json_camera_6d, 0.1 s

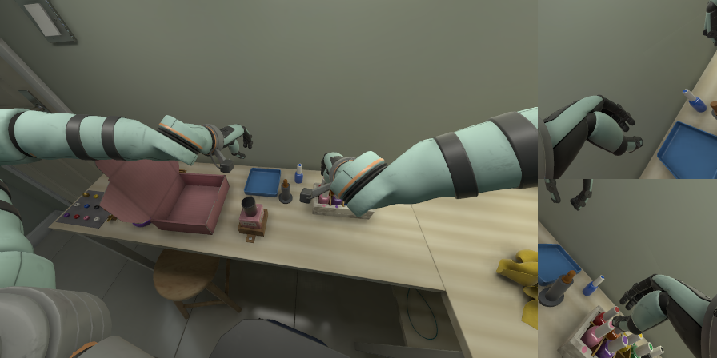R 144 -2 449, 9 44 89, 7 -90 44, 21, tips 13 23 105, 18 56 106, 4 56 105. L -65 -79 494, 24 38 89, -41 87 -27, 20, tips 13 -23 105, 18 -56 106, 3 -55 105. Base. Head 19 36. Camera 474, -8 -66 -75
{"right": {"position": [0.144, -0.002, 0.449], "rotation": [-0.993, -0.025, 0.112, 0.072, -0.896, 0.437], "gripper": 0.021, "thumb": [0.013, 0.023, 0.105], "index": [0.018, 0.056, 0.106], "middle": [0.004, 0.056, 0.105]}, "left": {"position": [-0.065, -0.079, 0.494], "rotation": [0.883, 0.301, -0.360, -0.406, 0.874, -0.266], "gripper": 0.020, "thumb": [0.013, -0.023, 0.105], "index": [0.018, -0.056, 0.106], "middle": [0.003, -0.055, 0.105]}, "base": [0.000, 0.000, 0.000], "head": [0.340, 0.630]}

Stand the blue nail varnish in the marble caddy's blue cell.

{"right": {"position": [0.127, -0.030, 0.466], "rotation": [-0.998, 0.053, 0.043, -0.031, -0.909, 0.415], "gripper": 0.021, "thumb": [0.013, 0.023, 0.105], "index": [0.018, 0.056, 0.105], "middle": [0.004, 0.055, 0.105]}, "left": {"position": [-0.066, -0.079, 0.494], "rotation": [0.883, 0.301, -0.360, -0.407, 0.874, -0.266], "gripper": 0.020, "thumb": [0.013, -0.022, 0.104], "index": [0.018, -0.056, 0.106], "middle": [0.003, -0.056, 0.105]}, "base": [0.000, 0.000, 0.000], "head": [0.338, 0.628]}
